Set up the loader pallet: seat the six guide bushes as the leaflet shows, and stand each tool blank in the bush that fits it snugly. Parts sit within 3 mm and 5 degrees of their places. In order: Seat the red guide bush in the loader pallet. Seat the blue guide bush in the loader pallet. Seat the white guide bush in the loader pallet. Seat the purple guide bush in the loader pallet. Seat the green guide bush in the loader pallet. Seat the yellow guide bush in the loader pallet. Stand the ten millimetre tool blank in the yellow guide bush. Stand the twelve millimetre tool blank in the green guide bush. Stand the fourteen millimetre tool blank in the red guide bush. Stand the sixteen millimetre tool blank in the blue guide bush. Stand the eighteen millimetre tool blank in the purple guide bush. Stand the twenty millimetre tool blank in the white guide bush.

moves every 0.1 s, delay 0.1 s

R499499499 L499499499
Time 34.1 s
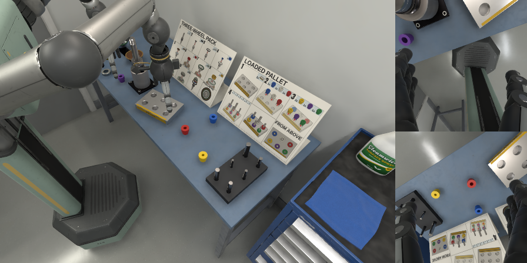C552 R470648405500600500476500597126t500425645i523574647m500574647r477574647e440568339 L406664471501600500524500403126t500576645i523426647m500426647r477426647e376581536

R501504501t500503500i500496500m500496500r500496500 L504498500t500496500i500504500m500504500r500504500e502497497
R503512504t500507500i500493500m500493500r500493500e501499509 L512497500500499500500t500492500i500508500m500508500r500508500e503490495
R507523507t500510500i500491500m500491500r500491500e501499514 L523495501500497500500t500490500i500510500m500510500r500510500e505482490
R511532510t500510500i500490500m500490500r500490500e505508518 L534493503500496500500t500490500i500510500m500510500r500510500e508474484
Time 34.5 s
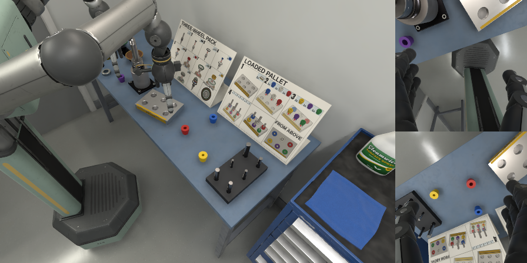C552 R471652407500600500476500597120t500430646i523568647m500568647r477568647e440568340 L410663471500600500526500403120t500570645i523432647m500432647r477432647e376579535

R513539512t500509500i500490500m500490500r500490500 L543491506500494500500t500491500i500510500m500510500r500510500e509470480
R514544513t500507499i500490499m500490499r500490499 L549489508500493499500t500493500i500510500m500510500r500510500e511468475
R514546513t500506499i500489499m500489499r500489499 L548487513500492499500t500494500i500511500m500511500r500511500e511477478
R512547513t500506500i500489500m500489500r500489500 L547486518500491499500t500494500i500511500m500511500r500511500e513489483
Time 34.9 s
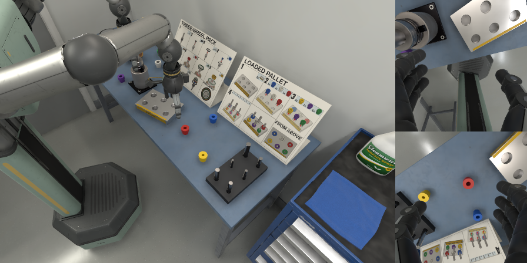C552 R478670412500600500476500597097t500440645i523555647m500555647r477555647e444575349 L430659474500600500535500406097t500560646i523445647m500445647r477445647e380566526

R511548512t500507500i500489500m500489500r500489500 L542485525500491500500t500493500i500511500m500511500r500511500
R510548511t500508499i500489500m500489500r500489500 L535485533500491500500t500492499i500511500m500511500r500511500
R508545509t500509499i500489500m500489500r500489500 L523485539501491499500t500491499i500511500m500511500r500511500
R506541506t500510500i500489500m500489500r500489500 L511484544501491499500t500490500i500511500m500511500r500511500
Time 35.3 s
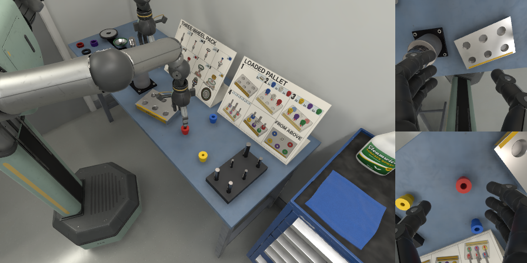C552 R483692418499600500476500597076t500448645i523541646m500541646r477541646e447588359 L448653487500600499547500412076t500552645i523459647m500459647r477459647e384563521

R502532503t500510500i500495500m500495500r500495500 L497484547500491499500t500490500i500505500m500505500r500505500
R500523501t500510500i500496500m500496500r500496500 L487485547500491500500t500490500i500504500m500504500r500504500e479492510
R499514499t500510500 L479485547501491500500t500490500e475488509
Rt500501500i500499500m500499500r500499500 L475485545501492500500t500500499e473494513
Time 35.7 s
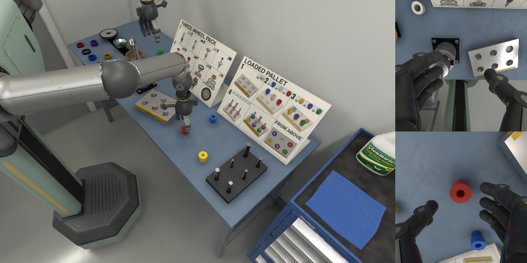C552 R485705419500600500476500597058t500458645i523534647m500534647r477534647e447599364 L447646509500600499559499420058t500542645i523466647m500466647r477466647e377561526

Rt500505500i500495500m500495500r500495500 L475489539501494500500t500495499i500504499m500504499r500504499e476500514
Rt500502500i500499500m500499500r500499500 L476491534501494500500t500498500i500501500m500501500r500501500e479501512
Rt500505500 L481492525t500495500
Rt500507499i500498499m500498499r500498499 L487494517500498500500t500495500i500501500m500501500r500501500
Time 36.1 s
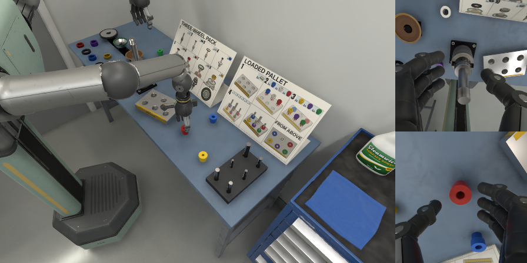C552 R485706419500600500476500597051t500462645i523531647m500531647r477531647e447600364 L436642526501600500567499426051t500538645i523468647m500468647r477468647e364560532

Rt500513498i500494499m500494499r500494499 L493496508t500489498i500506499m500506499r500506499
Rt500501500i500501500m500501500r500501500 L497498502t500499500i500499500m500499500r500499500
L499499499
Lt500503501
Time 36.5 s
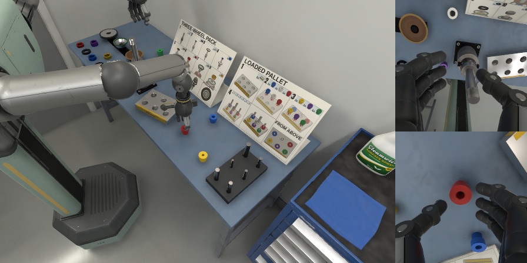C552 R485706419500600500476500597042t500469644i523530646m500530646r477530646e447600364 L434641530501600499568499426044t500532644i523470646m500470646r477470646e360560534

hold
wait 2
R498498498 L498498497
hold
hold
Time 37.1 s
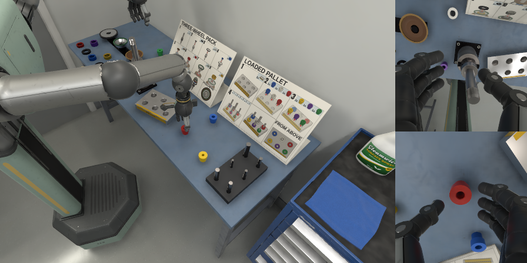C552 R485706419500600500476500597048t500466645i523532646m500532646r477532646e447599363 L434641529501600500568499426049t500534645i523468647m500468647r477468647e360560534

hold
R499509499
R499517499
R499517499
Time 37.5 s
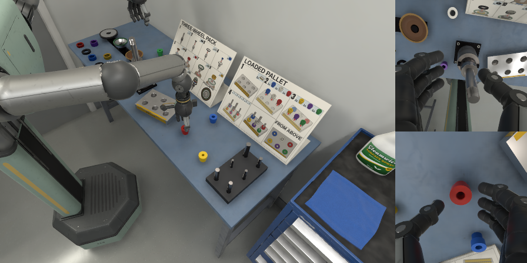C552 R485707419500600500476500597048t500466645i523532646m500532646r477532646e447600364 L434641529501600500568499426049t500534645i523468647m500468647r477468647e360560534

R500513499 L499498498
R499508499
hold
hold
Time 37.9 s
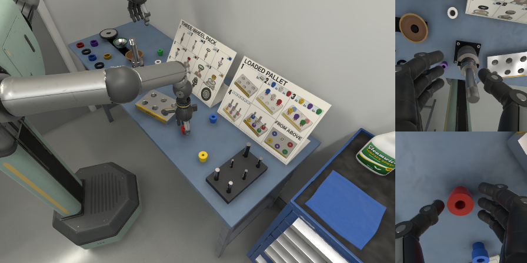C552 R485713419500600500476500597048t500466645i523532646m500532646r477532646e447605365 L434640529501600500568499426049t500534645i523468647m500468647r477468647e360560534

L499499499
Rt500501500i500499500m500499500r500499500
Rt500505500i500495500m500495500r500495500
hold
Rt500505500i500496500m500496500r500496500
Rt500505500i500496500m500496500r500496500
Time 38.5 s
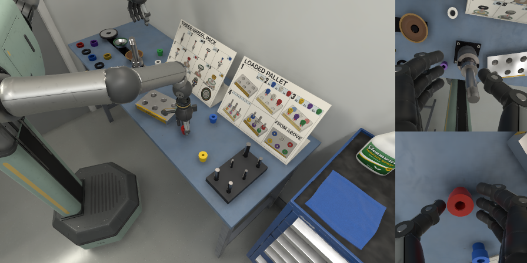C552 R485714419500600500476500597042t500469645i523529646m500529646r477529646e447605365 L434640529501600500568499426049t500534645i523468647m500468647r477468647e360560534

Rt500505500i500496500m500496500r500496500
Rt500505500i500496500m500496500r500496500
Rt500499500i500496500m500501500r500496500
Rt500499500i500496500r500496500
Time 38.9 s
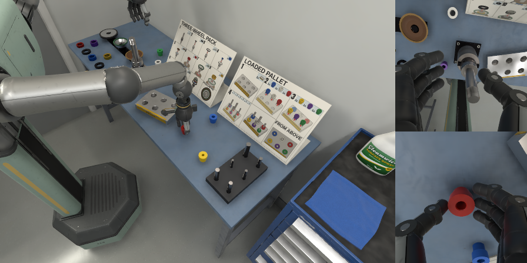C552 R485713419500600500476500597035t500473645i523524646m500526647r477524646e447605365 L434640529501600500568499426049t500534645i523468647m500468647r477468647e360560534

Ri500496500r500496500
Ri500496500r500496500
Ri500496500r500496500
Ri500496500r500496500
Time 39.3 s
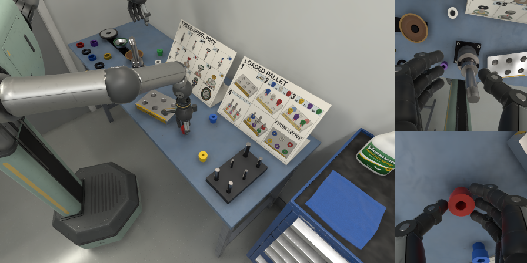C552 R485713419500600500476500597037t500472645i523520646m500527647r477520646e447605365 L434640529501600500568499426049t500534645i523468647m500468647r477468647e360560534

Ri500496500r500496500
Ri500496500r500496500
Ri500496500r500496500
Ri500496500r500496500
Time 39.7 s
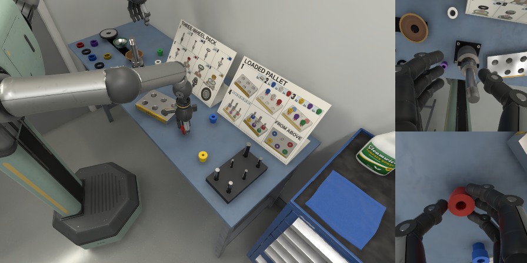C552 R485714419500600500476500597037t500472645i523515646m500527646r477515646e447605365 L434640529501600500568499426049t500534645i523468647m500468647r477468647e360560534

Ri500496500r500496500
Ri500498500r500496500
Ri500501500r500495500
Rr500495500
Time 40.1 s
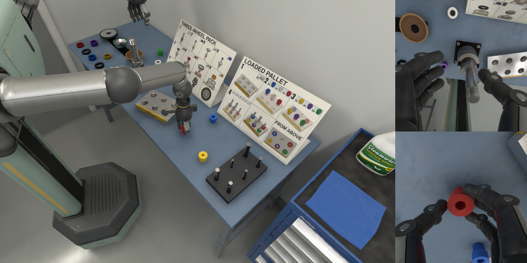C552 R485713419500600500476500597037t500472645i523512647m500527646r477511647e447605365 L434640529501600500568499426049t500534645i523468647m500468647r477468647e360560534

Rr500495500
Rt500504499i500498499m500498500r500498499
Rt500512497i500494498m500494499r500495497
Rt500518494i500491497m500492498r500492496
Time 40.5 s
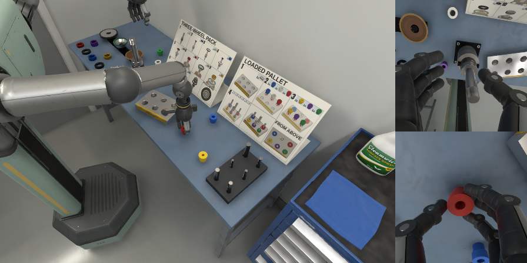C552 R485713419500600500476500597037t500472645i523513646m500527646r477508647e447605365 L434640529501600500568499426049t500534645i523468647m500468647r477468647e360560534

Rt500513496i500493498r500494497
R499498499t500512496i500492497m500493498r500493497
R499491499
R499483501500499500500e499487504
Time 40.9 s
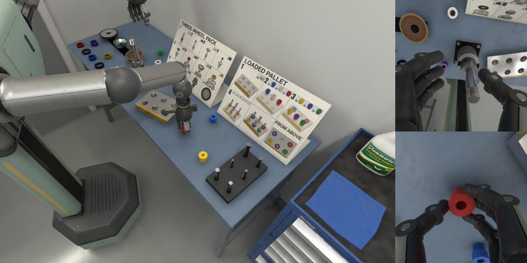C552 R485713419500600500476500597033t500475644i523512646m500525646r477507646e447605365 L434640529501600500568499426049t500534645i523468647m500468647r477468647e360560534

R496476508e498483508
R492472516e498486510
R488473526500499500500e495490519
R485477535e492491529
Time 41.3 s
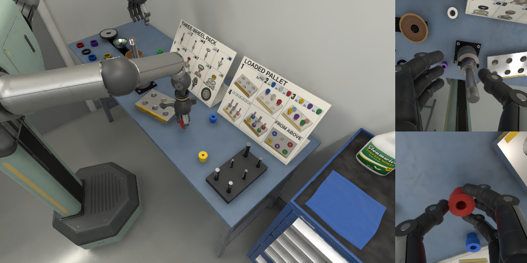C552 R483704423500600500475500597033t500475644i523511646m500525646r477507646e447598366 L434640529501600500568499426049t500534645i523468647m500468647r477468647e360560534

R483481541500499500500
R483486540500498500500
R482493540r500494498
R483499539500499500500
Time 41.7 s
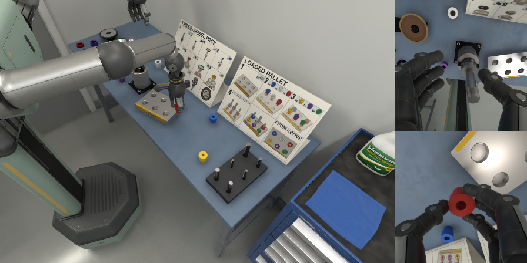C552 R477696441500600500473500596033t500475644i523511646m500525646r477507646e443595380 L434641529501600500568499426049t500534645i523468647m500468647r477468647e360560534

R486508532500499500500
R489514524
R493516514
R496514505
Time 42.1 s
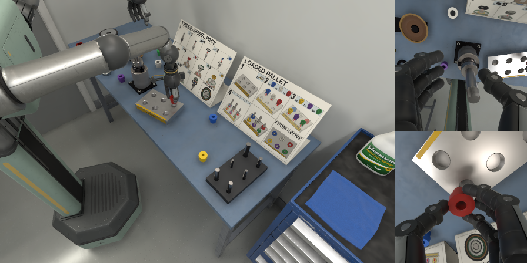C552 R471699456500600500471500596033t500475644i523511646m500525646r477507646e436600395 L434640529501600500568499426049t500534645i523468647m500468647r477468647e360560534

R498507499
hold
hold
R499498499
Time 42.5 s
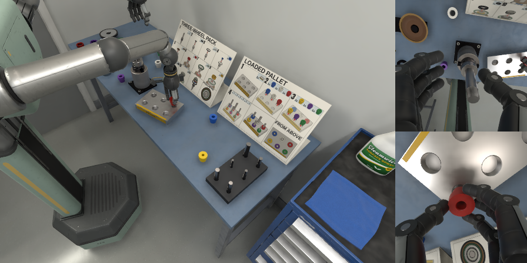C552 R470703457500600500471500596033t500475644i523511646m500525646r477507646e435603397 L434640529501600500568499426049t500534645i523468647m500468647r477468647e360560534

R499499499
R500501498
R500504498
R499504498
